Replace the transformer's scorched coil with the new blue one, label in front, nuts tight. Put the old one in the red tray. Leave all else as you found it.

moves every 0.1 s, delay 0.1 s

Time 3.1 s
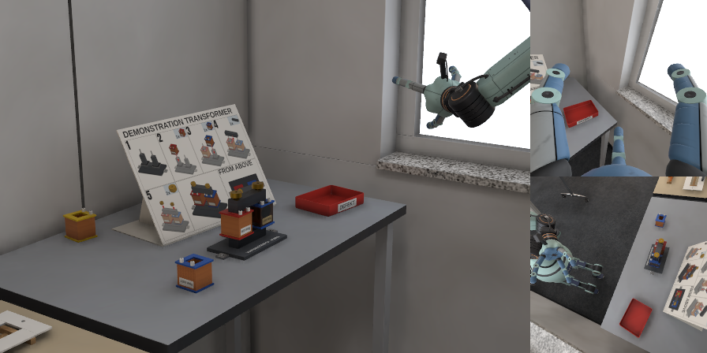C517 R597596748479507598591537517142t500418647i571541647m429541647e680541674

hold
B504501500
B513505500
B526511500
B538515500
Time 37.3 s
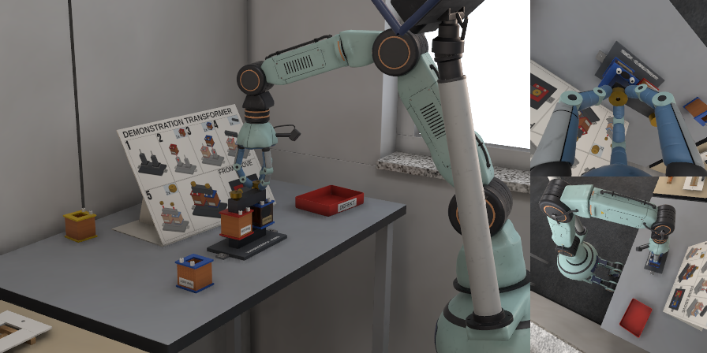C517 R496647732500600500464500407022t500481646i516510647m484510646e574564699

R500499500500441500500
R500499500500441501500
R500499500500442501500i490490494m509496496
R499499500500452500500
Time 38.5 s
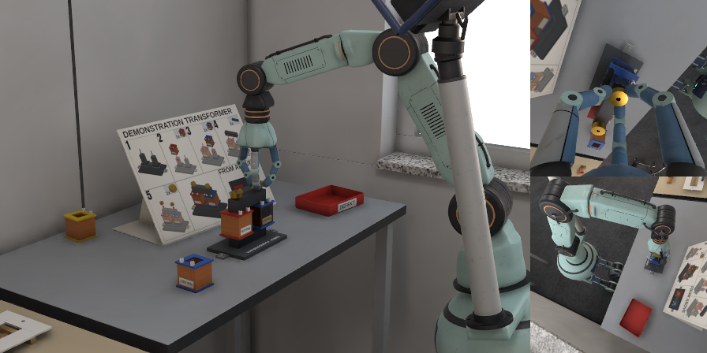C517 R496647732500600500577500437023t500481646i518510647m484511646e574564699

R500500500500543500500t500495500i504503500m495501500
R500500500500554500500t500493500i505503499m494501500
R500500500500558500500t500496500
R500500500500558500500
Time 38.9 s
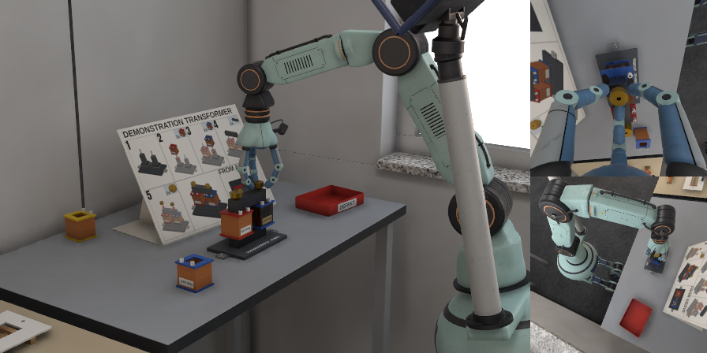C517 R496647733499600500519500402034t500474647i522513647m479513646e574564699

R500500500500559500500i501500500
R500500500500559499500
R500500500500558499500
R500500500500558500500i499500500
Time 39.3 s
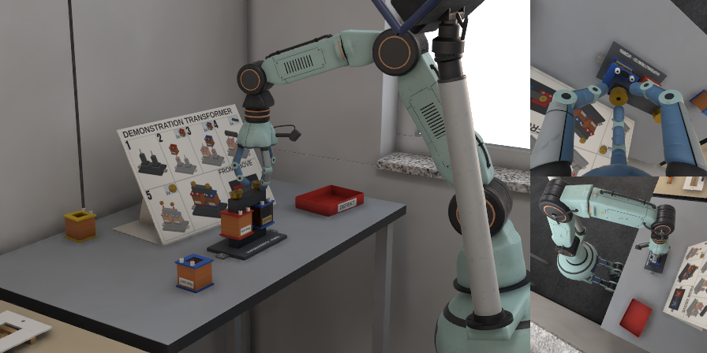C517 R496647733500600500436500423037t500474647i523513646m477513646e574564699

R500500500500559500500
R500500500500558500500
R500500500500558500500
R500500500500559500500
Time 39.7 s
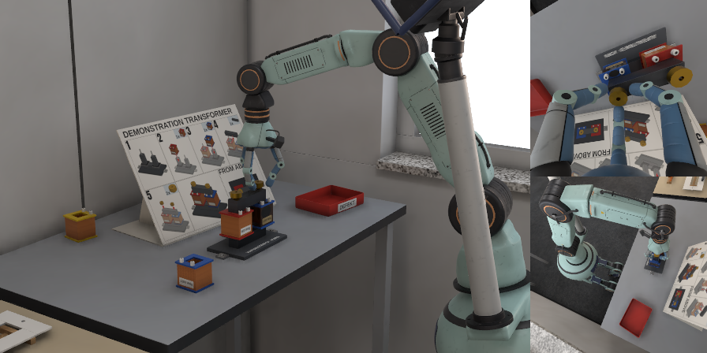C517 R496647733500600500400500501037t500474647i523513646m477513646e574564699

R500500500500558500500
R500500500500559500500
R500500500500558500500
R500500500500559500500
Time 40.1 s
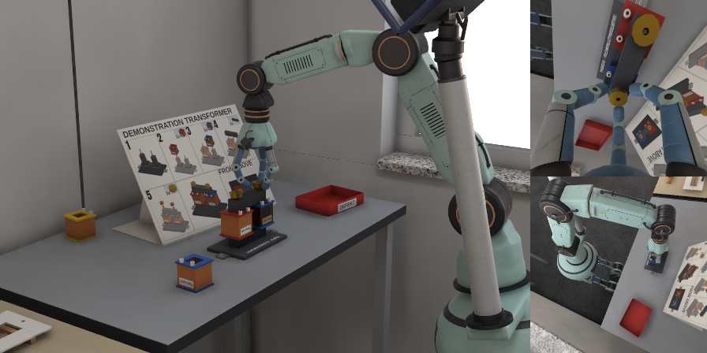C517 R496647732500600500438500578037t500474647i523513646m477513646e574564699

R500500500500559500500
R500500500500559500500
R500500500500558500500
R500500500501558500500
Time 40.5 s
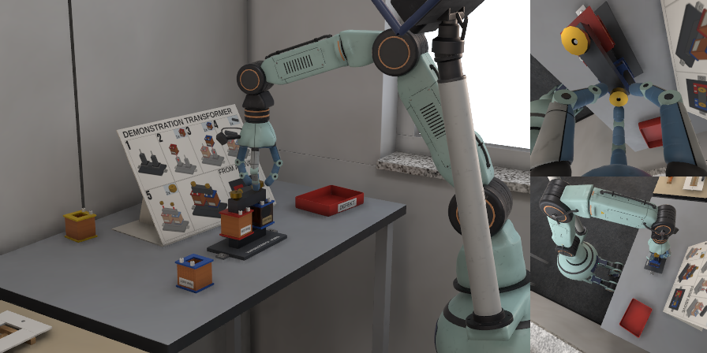C517 R496647732500600499521501598037t500474647i523513646m477513646e574564699

R500500500501559500500
R500500500500558500500
R500500500500559500500
R500500500500557500500
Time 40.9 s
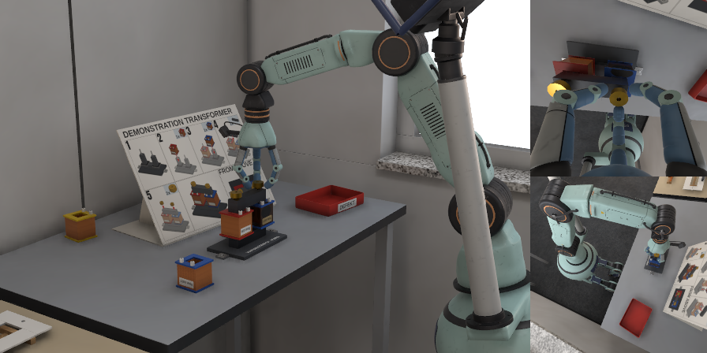C517 R496647733500600500589500545037t500474647i523513646m477513646e574564699

R500500500500547500500
R500500500500535500500
R500500500500519500500
hold
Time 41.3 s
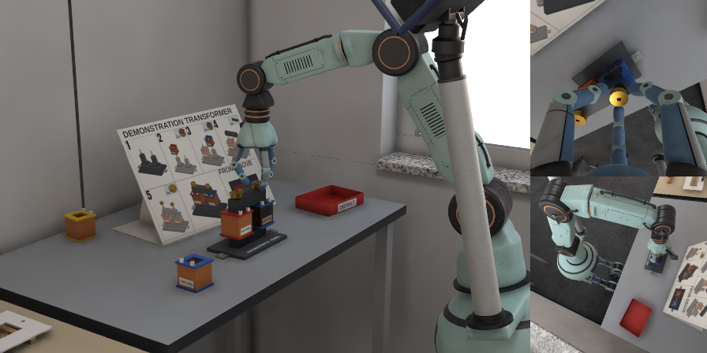C517 R496647733500600500599500483037t500474647i523513646m477513646e574564699

hold
Rt500505500i496498500m504498500
hold
Rt500505500i496498500m504498500
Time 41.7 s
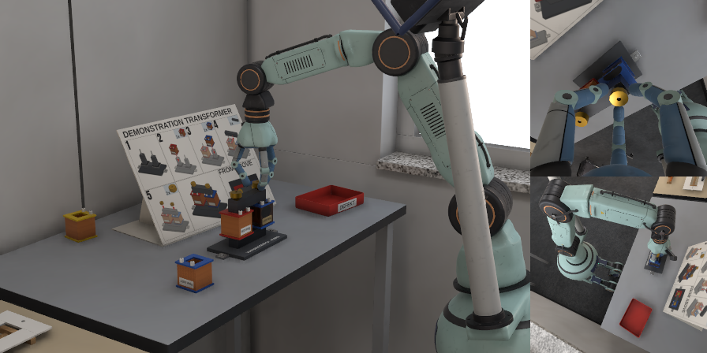C517 R496647733500600500598500482033t500476647i521512646m479513646e574564699

R500500500500497500500t500505500i496498500m504497500
R500500500500486500500t500505500i496498500
R500500500500473500500t500503500i496498500m504497500
R500500500500458500500t500502499i498498499m502499499
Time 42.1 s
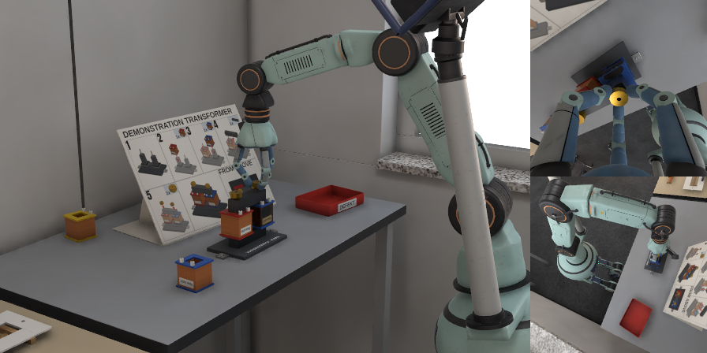C517 R496647733500600500600500496024t500481647i517511647m482510647e574564699

R500500500500447500500t500505498i495495497m507498497
R500500500500442500500t500508496i491493495m511496495
R500500500500441500500t500509496i490492494m512495494
R500499500500440500500
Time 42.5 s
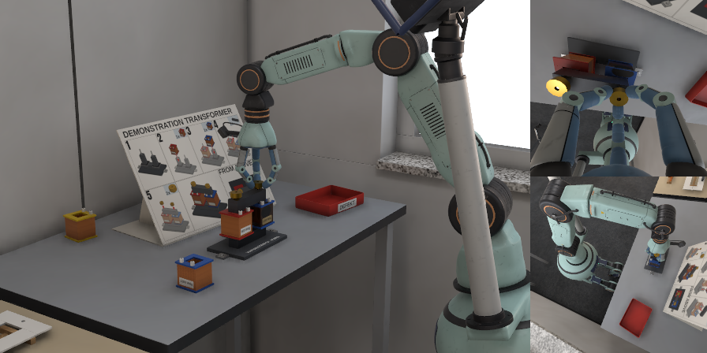C517 R496647732500600500573500569022t500482646i516511646m482509646e574564699

R500499501500440501500i491492495m512496495
R500499501500441501500
R500499500500441500500
R499499500500441499500
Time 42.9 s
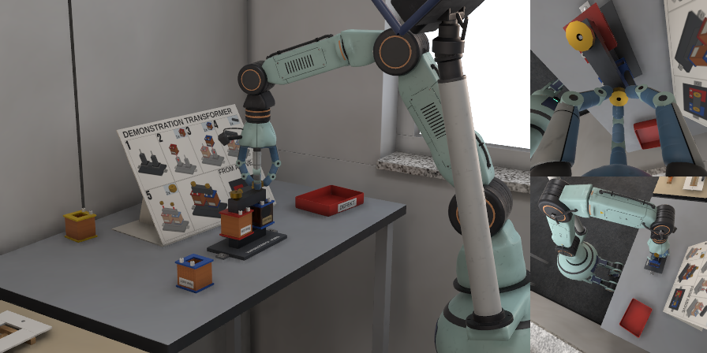C517 R496647732499600500492500600022t500482646i516510646m483509646e574564699

R499499500500441500500
R500499500500441500500
R500499500500440500500
R499499500500441500500
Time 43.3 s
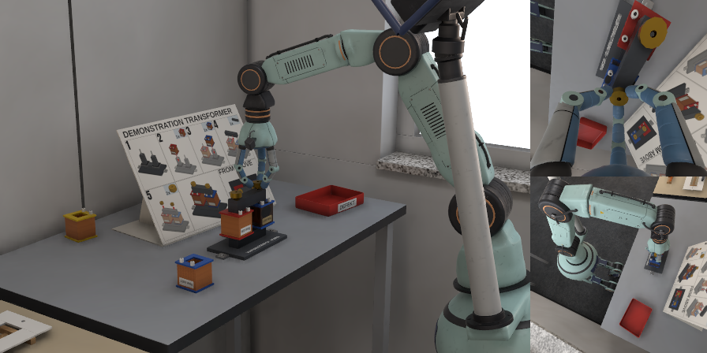C517 R496647733500600500417500556022t500482646i516510646m483509646e574564699

R499498500500440500500
R500498500500441500500
R500499500500441500500
R500499500500440500500
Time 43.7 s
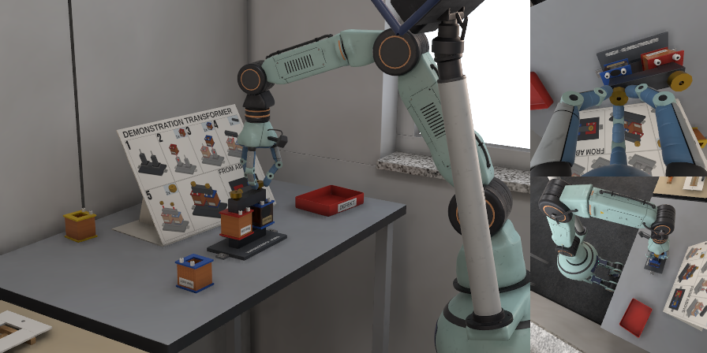C517 R496647733499600500405499470022t500482647i517510646m483509646e574564699

R500498500500441500500
R500498500500442500500
R500498499500441500500
R500498499500441500500
